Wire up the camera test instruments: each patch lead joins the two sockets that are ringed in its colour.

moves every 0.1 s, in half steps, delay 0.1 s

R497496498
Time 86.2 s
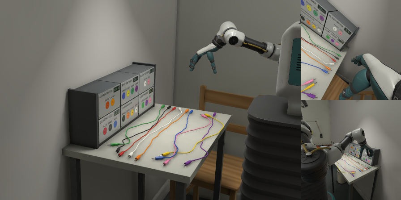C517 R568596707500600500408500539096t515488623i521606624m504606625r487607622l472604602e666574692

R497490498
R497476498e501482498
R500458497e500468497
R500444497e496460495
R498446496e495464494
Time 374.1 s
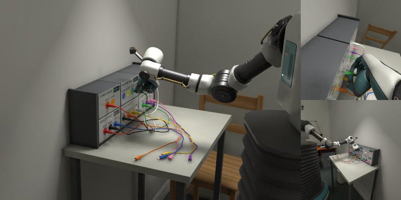C517 R490612654452588508543516589000t517535606i519556608m506545563r490543556l478542551e572583588

R488496499t502511495i501490494
Rt502512494i502488493
Rt503514492i503487491
R497496498t503515491i503485490
Rt503517490i504484489
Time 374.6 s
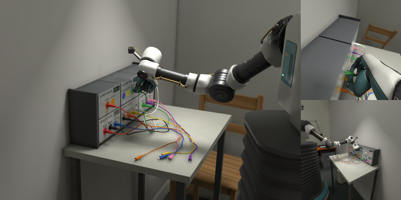C517 R489612654453588508543515589000t517535606i519556608m506545563r490543556l478542551e570583588

hold
Rt501509496i502491495
R501496496t500499500i500499500
R504496495t500498500i500502500
R509498492t500496500i499504500
R520500490t500497500
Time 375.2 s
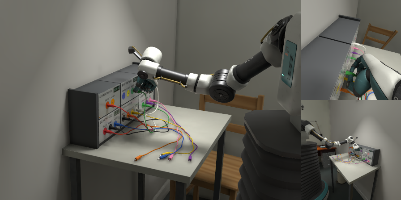C517 R489611654452588508543516589003t517533607i518558609m506545563r490543556l478542551e571583588

R535502487t500498500
R540502488t501505500i501494499m500499512r500497510l501497509
R530502488t501505500i501494499
R516498492i501494500
Rt500503500i500495500
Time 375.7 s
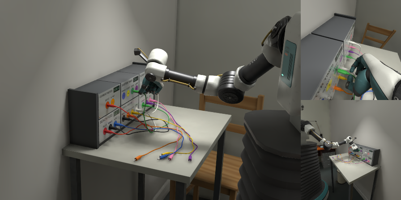C517 R496613651452588508543516589000t518535607i519555608m506543573r490540565l479539559e581585591

R501496498i501495499
R498496499t500503499i501495498
Rt500504499
R496494499t500500499i500499499
R493494499t501505497i501495497m500500499r500500499l500500499
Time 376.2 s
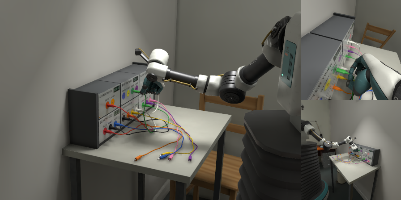C517 R496613651453588508543516589000t517537607i519551608m506544574r490540566l479539560e580585591

R487494500t501510495i502491494m500500497r500500497l500500497
R483494502t502513493i502488492l501500497
R480494502m500500497r500500497
R478494503m500500497r500500497l501501497
R478496503t502511494i502490493m500500497
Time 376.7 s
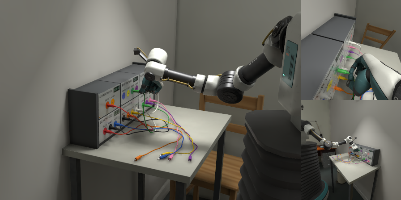C517 R495612652453588508543516589000t517538606i520551608m506544571r490540562l479539556e577584590

R478494503t501507496i501492495m500500497r500500497l500500498
Rt501504498i501495497m500500497r500501498l500501498
Rr500501499l500501500
Rt502505498m500499500r500501501
R486494499t503506498i500494497m500500501
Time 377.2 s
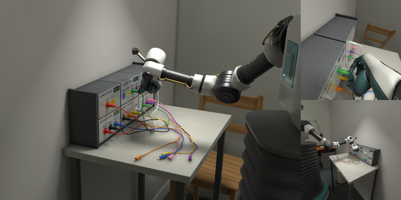C517 R493612653453588508543516589000t515537606i520551607m506544566r490541559l479541554e575584589

Rt503506497
R488494499i501493496
R496496499t504504498i501497497m500500501r500500501l500499501
R504498498t503499500i499505500m500500505r500500502l501498503
R505498496t503495501i499510501m500500505r499501504l500499504
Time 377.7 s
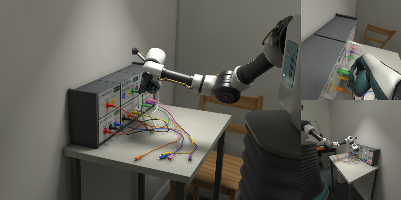C517 R493612652452588508543516589000t515538605i519552607m506544568r490541561l479540555e576584590

R505498496t503494501i499510501m500500505l500500504
R505492496t501495501i499506500r500500502l500500502
R507484498t500498500l500500501
R509472495502494501500r500499501
R513464490502488501500t500499500i500501500
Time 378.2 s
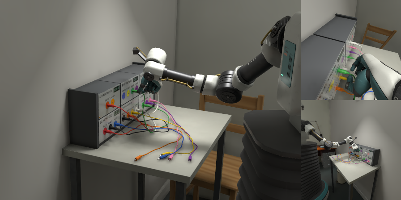C517 R494611652452588508543516589006t518532606i518562608m507544574r490542565l479539559e579584592

R515466474503480500500r500499501
R513474454504472501500i500501500
R510494429504464501500
R506508414503460502500
R501522404503458502500
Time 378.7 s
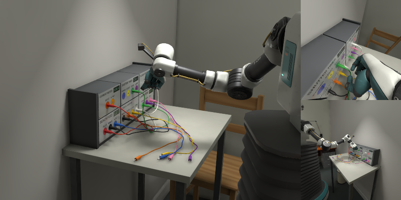C517 R497607642451587500522513597007t518531606i518563608m507544574r490541566l478539559e593583597

R499524403505458504500
R499528403505458504500
R499530403504458501500
R498532405504460501500
R498532405503460502500
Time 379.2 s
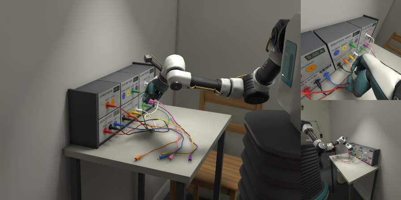C517 R497614618452587486486509599007t518531606i518563608m507544574r490541566l478539559e603590592

R499534403505458504500
R498534402505458504500
R498536402506458502500
R496536404504460501500
R499540403504460501500
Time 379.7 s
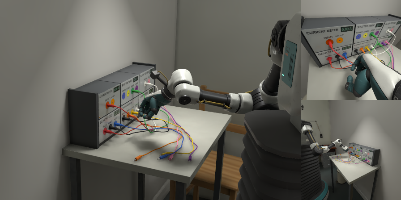C517 R497623594457586473453504588007t518531606i518563608m507544574r490541566l478539559e608601578

R498542402503458502500
R498544405505458504500
R497544409505460504500
R499544426503464502500
R499542443503468502500
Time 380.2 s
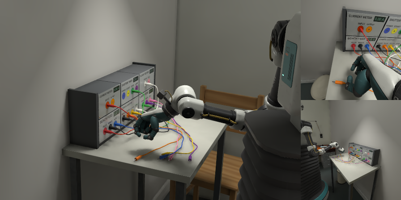C517 R497634570467587464426499567007t518531606i518563608m507544574r490541566l478539559e610609561

R499536466502476501500
R499524484502486501500
R499512494500492500500
hold
hold
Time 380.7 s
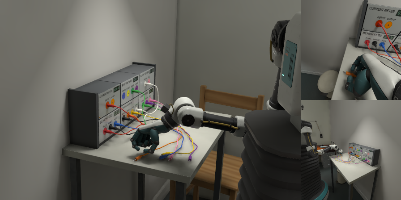C517 R497641564472587460416498554007t518531606i518563608m507544574r490541566l478539559e610609559

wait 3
R498498499
hold
hold
R500498497
hold
hold
R496504499
R490510503503502500500
R486520505
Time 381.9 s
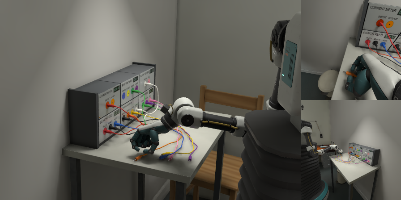C517 R496642564472587460416498554007t518531606i518563608m507544574r490541566l478539559e609610558

R486524505
R492526504
R496520502
R500516500
R500508497
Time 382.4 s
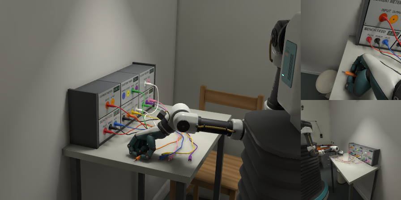C517 R494648566472588461417498555007t518531606i518563608m507544574r490541566l478539559e607610557

hold
hold
Rt499504501i500495500
hold
Ri501495500
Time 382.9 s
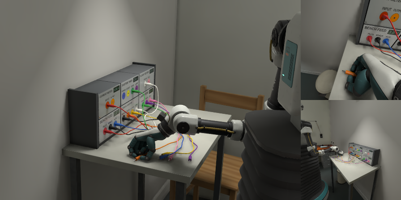C517 R494649565472588461417498555002t518534606i518559608m507544574r490541566l478539559e607610556

Rt500502500i501495500
Rt500499499i500499499
Rt500501498i500497497m500500498r500500498l501500498
Rt500504498i501495497m500500497r500500497
Ri501496498m500500497r500500497l501500497
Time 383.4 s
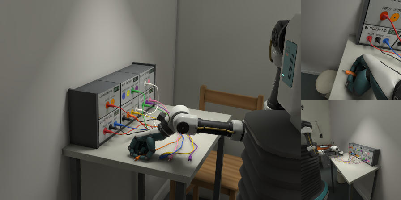C517 R494649565472588461417498555001t518535605i519557607m507544572r490541564l479539558e607610556

R501500498t500505498i501495498m500500497r500500497
Rm500500497r500500497l500500498
Rm500500497r500500497l500500498
Rt500505499m500500497r500500497l500501498
hold
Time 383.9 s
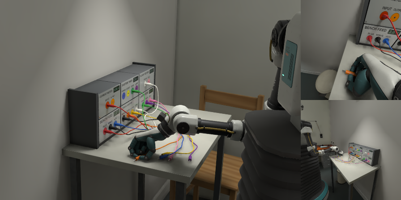C517 R494649565472588461417498555000t518535605i519557607m507544567r490540559l479540554e608610556

Rm500500497r500501497l500501498
R498498499t500508496i501491496r500501498
R498494499t501512494i502488493m500501498l500501498
R500484500498504499500m500501498r499501499
R500470500498510499500t500509496i501491495l500501499
R498454503497518498500t501506497i498494497r500501499
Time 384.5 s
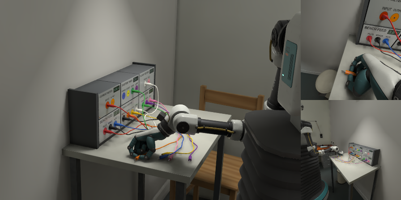C517 R494647566472588461418499557000t518535606i522556608m507545563r490542557l478541551e608610557

R495442509494524498500r500501499
R493436522492532497500
R490438535492536497500
R486440545492538497500
R485444549492538497500
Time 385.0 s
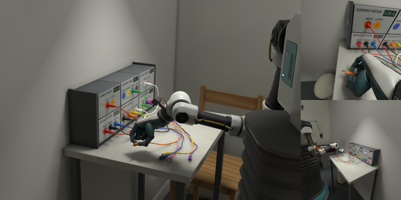C517 R492632573463586465436505577000t518535606i519556607m507545563r490543556l478542551e603609559

R485446549494540495500
R485446549492540494500
R484448551492540494500t501507497
R484452551491538495500t501506497r500501500
R484454551492538497500
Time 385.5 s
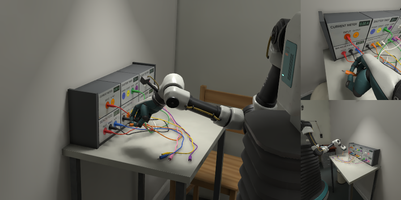C517 R488621585457585471463512592000t518535606i519556608m507545563r490543556l478542551e592606564

R485454549494540495500
R486456550494540495500
R485458549491540495500
R485460549491540495500
R483464548494540495500
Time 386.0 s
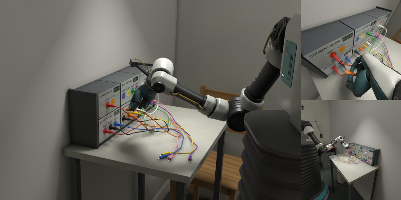C517 R484611598451585481496520598000t518535606i519556608m507545563r490543556l478542551e578600568

R483474545494538495500
R482490537494536495500
R482504527494534495500
R481516515494530498500
R484520508496524499500
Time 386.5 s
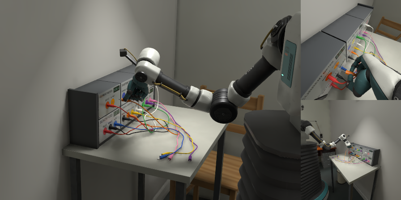C517 R479608608451586491528526593000t518535606i519556608m507545563r490543556l478542551e565594567

R490518503497516498500
R494508501498510499500
R498500499
hold
hold
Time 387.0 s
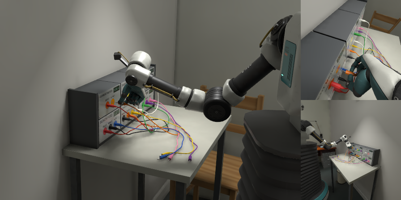C517 R476612609450587494538527588000t518535606i519556608m507545563r490543556l478542551e562593565

hold
hold
R502496497
R504496498
hold
Rt502506498
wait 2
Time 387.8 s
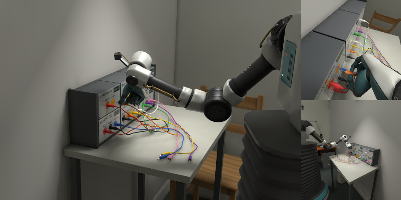C517 R477612609450587494537527589000t518535606i519556608m507545563r490543556l478542551e563593565

R497496498500502500500
R493496499498506499500
R487496500500508497500
R488496503
R488496503500504500500
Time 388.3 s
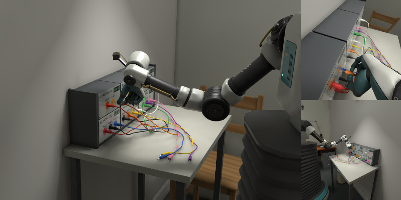C517 R474612610451587496541527587000t519535606i519556608m507545563r490543556l478542551e559591563

R492496504
R493496502
R497496500
hold
hold
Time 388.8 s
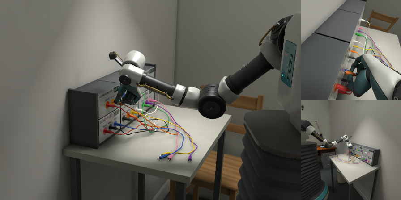C517 R473612611451587496542528586000t518535606i519556608m507545563r490543556l478542551e557590563

R497494500t502507496
R494492501
R492492501t502509495i501492496
R492494501t502511495i501491495
R492496501t503512494i502489494
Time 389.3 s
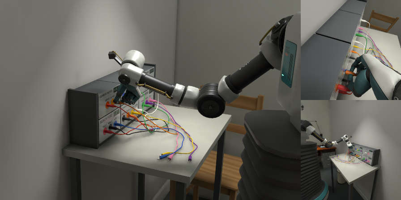C517 R472612611451587496542528586000t518536606i519556608m507545563r490543556l478542551e556589563

R496496499t503514493i502488493
Rt504515492i502486491
Rt503515491i498483488
Ri499483488
Rt504515491i502485490
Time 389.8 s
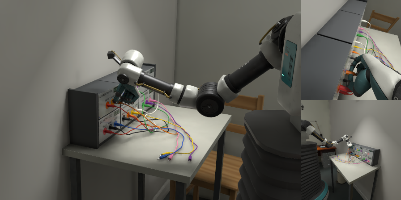C517 R471612611451587496542527586000t518536606i519557608m507545563r490543556l478542551e555588563

hold
hold
hold
hold
R504496498t504514492i503486491
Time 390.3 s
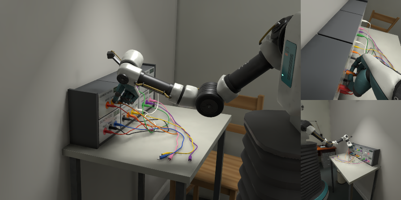C517 R471611611451587496542528586000t518536606i519557608m507545563r490543556l478542551e555588563

R505498496t502506497i501493496
R511498496t500499500i501500500
R518500493t499497500i500503500
R531502489t500497500i500504500
R539502485t500502500i500497499m499499511r500497510l501497508
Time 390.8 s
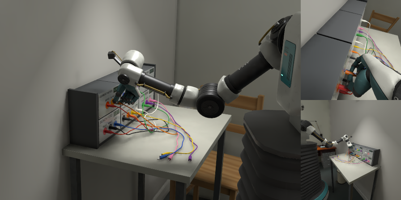C517 R473612611451587496542528586003t518534606i519558608m507545563r490543556l478542551e558591563

R535500487t500507498i501493497m500499509r500497508l501497507
R522498492t500510496i501490495m500500504r500499503l501499503
R509498495t499502501i500497501m500500503r500500503l500500503
Rt499498502i500498502l500500502
Rt500499500i500499500r500500502
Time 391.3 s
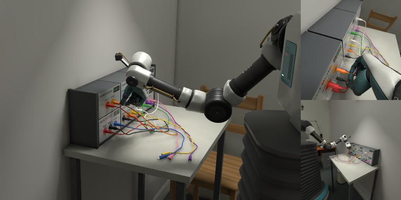C517 R478613609451587496542527586000t518538606i519552607m506543572r490540565l479539558e563594564

R501496498t501507496i502493496m500500498r500500498l500501498
R498494499t501512494i502490494m500500497r500500497l501500497
R496494499i501490494m500500497r500500497l501500497
R490492500m500500497r500500497l501501498
R486492502i502489493m500500497r500500497l500500498
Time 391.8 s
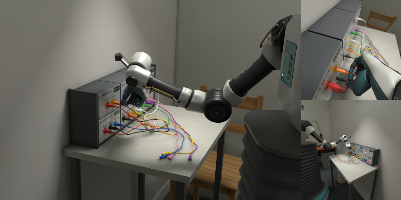C517 R478613609451587496542528586000t518539606i520551607m506543570r490540562l479539556e562593564

R482492504m500500497r500500497l500500498
R479492504m500500497r500500497l500500498
R476494504m500500497l500501498
R479496504m500500497r500501498l500501498
R482494504m500501498l500501498
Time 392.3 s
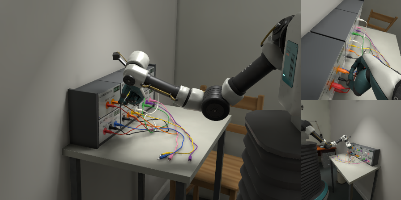C517 R476612609451587496542528586000t517539606i519551607m506543565r490540558l479540553e559591563

Ri502490494m500501498r500501498
Rt501507496i501493496m500501499r499501499
Rt501504498i501496498m500500501r499501501l500500501
Rm500500503r500500503l500499502
Rt502503499m500499504r500500503l501499503
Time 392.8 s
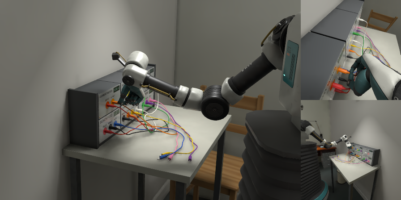C517 R476612610451587496542528586000t516539605i519552608m507544564r490542557l478541552e559591563

Rm500500504r500500503
Rt503504498i501495497m500500502
Rt503505498i501494497
R492494501t503504499i501495498l500500501
R501496498t502499500i499501499m500500503r500500502l500500502
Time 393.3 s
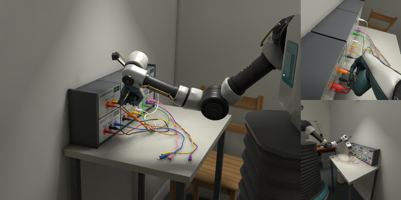C517 R475612610451587496542528586000t516539605i520552608m507544568r490542561l479540555e559591563

R507498498t502495501i498507500m500500505l501498503
R507498498t502493501i498509500m500500505r500500502l501498503
R507496498t501493501i499508501r500500502l500499502
R507488498r500500502
R511478499500496500500t500499500i500501500l500501501
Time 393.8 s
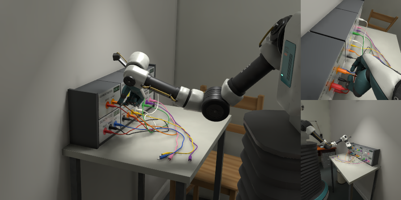C517 R476613610451587496542528586005t517532606i518561608m507544574r490541564l479538558e561592564

R516468499502490501500r500499501
R524466496502484501500r500499501
R534472486502476501500
R542486475500468500500
R549504462500462500500
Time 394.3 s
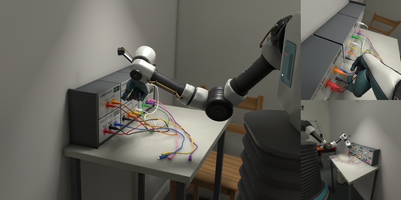C517 R482607608451587490530527591006t517532606i518562608m507544574r490541566l479539559e569595569

R552518456502460501500
R552526452502458501500
R552530452502458501500
R552530452502458501500
R552534452502458501500
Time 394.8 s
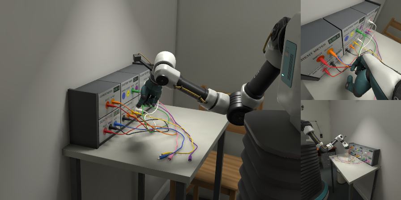C517 R495613597457587476497526597006t517532606i518562608m507544574r490541566l479539559e591600576

R550534452502460501500
R550538452502460501500
R550540452502460501500
R550542452499458502500
R550542452499458502500
